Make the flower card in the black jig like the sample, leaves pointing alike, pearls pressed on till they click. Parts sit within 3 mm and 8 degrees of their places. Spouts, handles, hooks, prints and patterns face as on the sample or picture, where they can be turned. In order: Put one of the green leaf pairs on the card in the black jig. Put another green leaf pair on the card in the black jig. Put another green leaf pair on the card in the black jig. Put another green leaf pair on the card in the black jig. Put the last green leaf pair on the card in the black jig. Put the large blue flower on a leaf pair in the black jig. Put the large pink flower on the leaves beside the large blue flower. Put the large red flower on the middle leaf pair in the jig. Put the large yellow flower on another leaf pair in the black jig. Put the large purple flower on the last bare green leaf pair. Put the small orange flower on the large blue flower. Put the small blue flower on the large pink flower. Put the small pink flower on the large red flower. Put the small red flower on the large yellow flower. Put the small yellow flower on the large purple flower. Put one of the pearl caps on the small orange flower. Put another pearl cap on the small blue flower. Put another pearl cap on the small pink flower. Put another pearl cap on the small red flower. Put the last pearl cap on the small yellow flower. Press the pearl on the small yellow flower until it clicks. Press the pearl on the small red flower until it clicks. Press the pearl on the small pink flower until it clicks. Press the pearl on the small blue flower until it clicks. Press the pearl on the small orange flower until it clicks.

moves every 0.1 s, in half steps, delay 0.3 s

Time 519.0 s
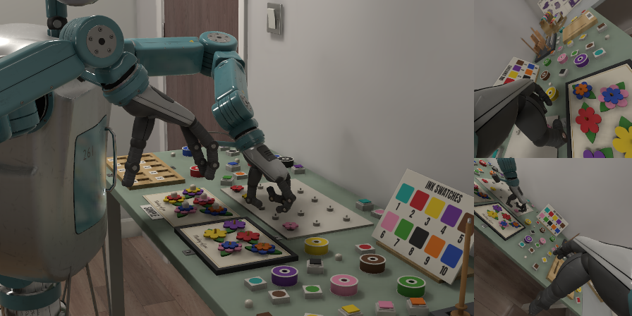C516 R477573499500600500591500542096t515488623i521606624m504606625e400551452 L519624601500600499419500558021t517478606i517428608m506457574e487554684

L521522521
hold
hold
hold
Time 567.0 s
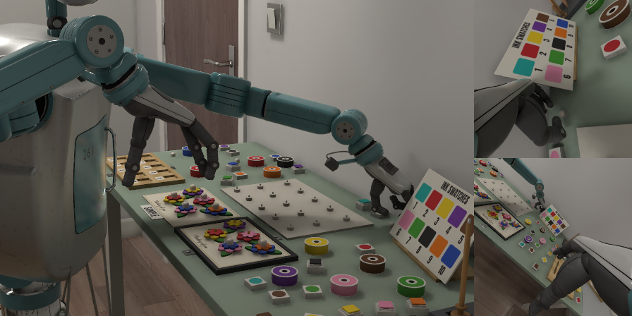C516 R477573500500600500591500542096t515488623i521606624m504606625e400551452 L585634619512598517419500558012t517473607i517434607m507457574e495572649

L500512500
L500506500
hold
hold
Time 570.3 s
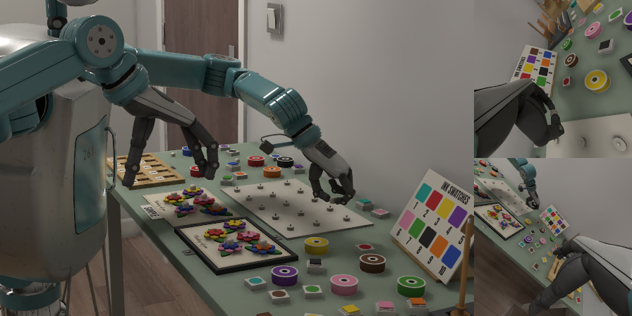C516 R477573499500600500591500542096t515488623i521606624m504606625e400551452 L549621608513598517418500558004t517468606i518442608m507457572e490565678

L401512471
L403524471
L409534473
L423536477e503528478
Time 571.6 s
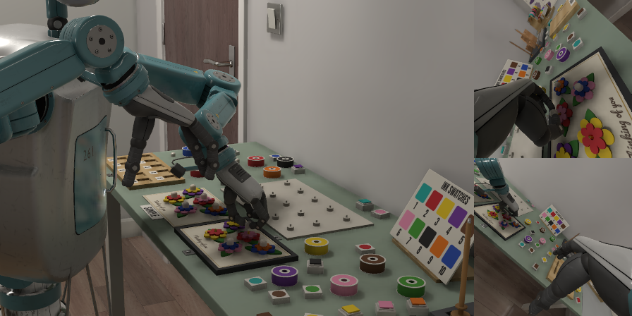C516 R477573499500600500591500542096t515488623i521606624m504606625e400552452 L507630595512598517419500558004t517468606i518442608m507457572e488575675

L500510498
L500510500
L500508500
L500506500
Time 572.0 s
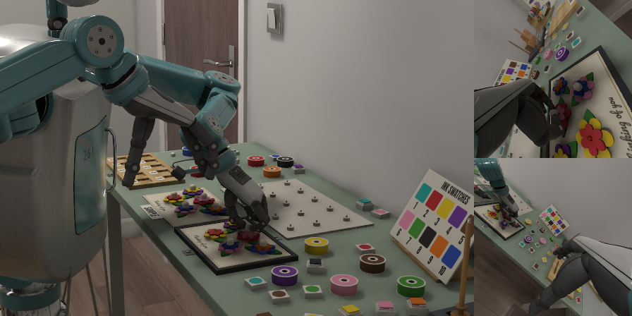C516 R477573499500600500591500542096t515488623i521606624m504606625e400552452 L507632595512598517419500558004t517468606i518442608m507457572e488576674

L500504500
hold
hold
hold
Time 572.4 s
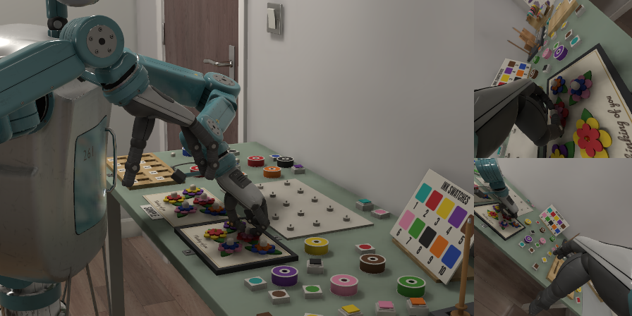C516 R477573499500600500591500542096t515488623i521606624m504606625e400552452 L507633595512598517419500558004t517468606i518442608m507457572e488577674

Li500501500
Lt500501500i500499500
Lt500502500i500498500
Lt500503501i500497500
Lt500504500i500496500
Lt500504500i499494500m500500501
Lt500502500
Lm500500502
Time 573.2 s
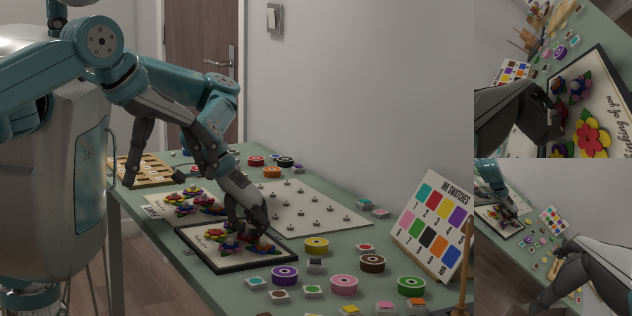C516 R477573499500600500591500542096t515488623i521606624m504606625e400552452 L507634595512598517419500558007t517470607i518439608m507457572e488577674

hold
L500498500
L500494500
L500486500
L500480500
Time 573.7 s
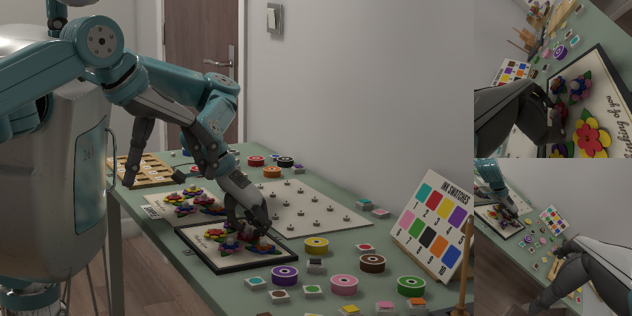C516 R477573499500600500591500542096t515488623i521606624m504606625e400552452 L507634595512598517419500558013t517473607i517434608m507457574e488577674

L500472508500498500500
L501462524498492500500
L504456548498486500500
L505460576496484500500e472470567
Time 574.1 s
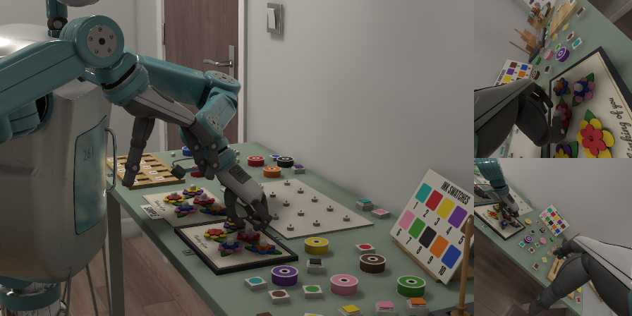C516 R477573499500600500591500542096t515488623i521606624m504606625e400552452 L507630595512598517419500558013t517473607i517434608m507457574e488576674

L505472594496482500500e457468587
L504484606496480502500e443474592
L504494610496478502500e431478592
L504500610496480502500
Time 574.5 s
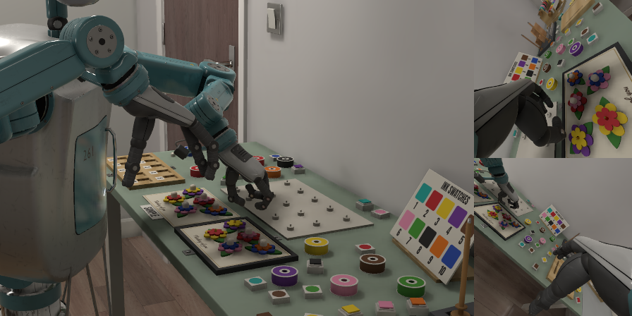C516 R477573499500600500591500542096t515488623i521606624m504606625e400551452 L508622607511598516413501550013t517473607i517434608m507457574e485572683

L504500610496480500500
L504500610498480500500
L502500610498480500500
L500500608496480502500
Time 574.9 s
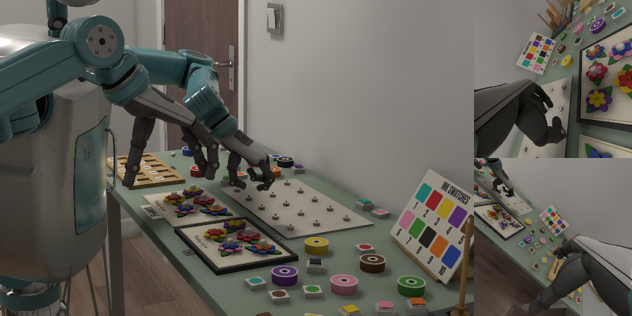C516 R477573499500600500591500542096t515488623i521606624m504606625e400552452 L509621630507599514407502537013t517473607i517434608m507457574e471566702

L500500608496480500500
L500500610496480500500
L496500610496480500500
L496498608496478500500
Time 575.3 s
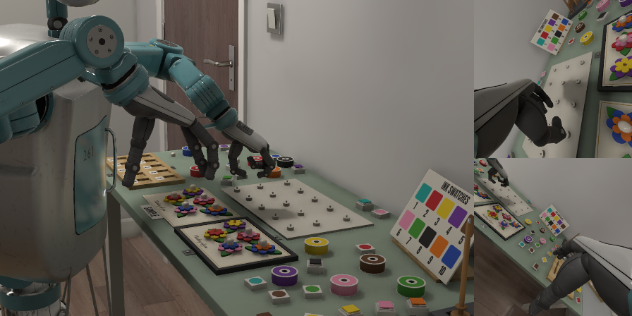C516 R477573499500600500591500542096t515488623i521606624m504606625e400552452 L509620653505599512403502523013t517473607i517434608m507457574e451561716

L494500608496480502500
L494500608496480502500
L492500608496480500500e434482504
L490500606498480500500
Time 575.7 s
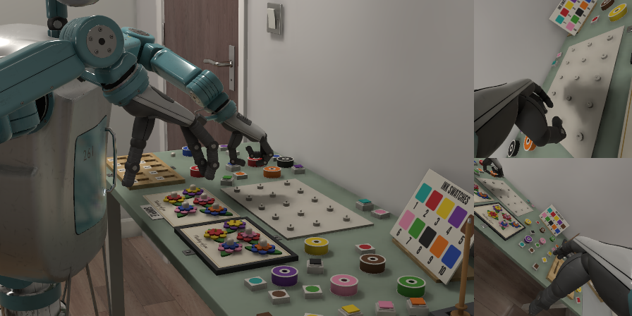C516 R477573499500600500591500542096t515488623i521606624m504606625e400552452 L508621676504599510400503508013t517473607i517434608m507457574e433555721

L488500606496480500500
L486500606496480500500
L486498608496480500500
L486500606498480502500e474492497
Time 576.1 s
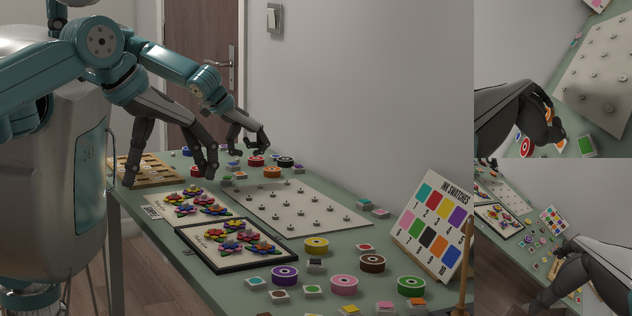C516 R477573499500600500591500542096t515488623i521606624m504606625e400552452 L506620698502600507400502493013t517473607i517434608m507457574e419550722

L486506606498478502500e484496497
L484516606496478500500e492500500
L482530603496480500500
L485542598496480500500
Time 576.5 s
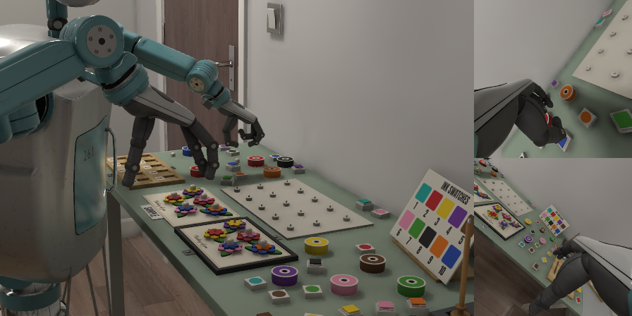C516 R477573499500600500591500542096t515488623i521606624m504606625e400552452 L503621720501600504402501479013t517473607i517434608m507457574e412547721

L487546582498482500500
L492536560498484500500
L493522536500490500500
L496510514500496500500
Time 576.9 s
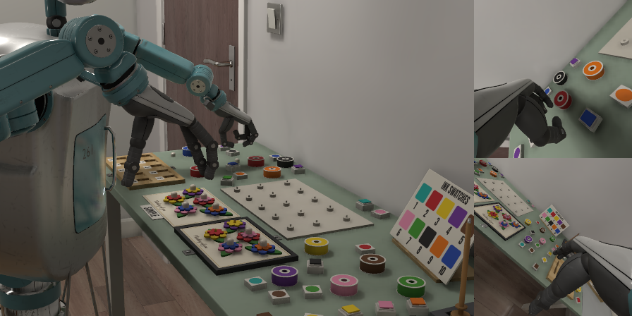C516 R477573500500600500591500542096t515488623i521606624m504606625e400551452 L500628741500600501407500464013t517473607i517434608m507457574e412547722

hold
hold
L500500500
L500502498
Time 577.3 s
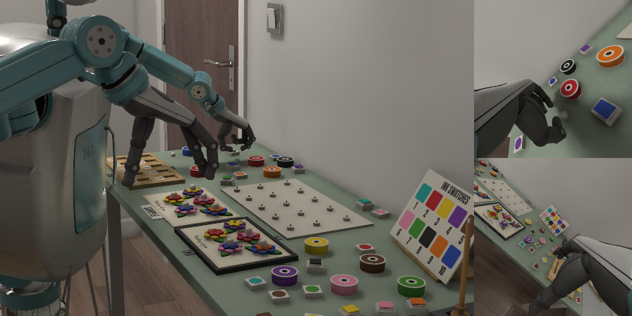C516 R477573499500600500591500542096t515488623i521606624m504606625e400551452 L499632747500600500409500459013t517473607i517434608m507457574e415548722

L504510492
L506520486500498500500
L504528490
L500528496
L500522500
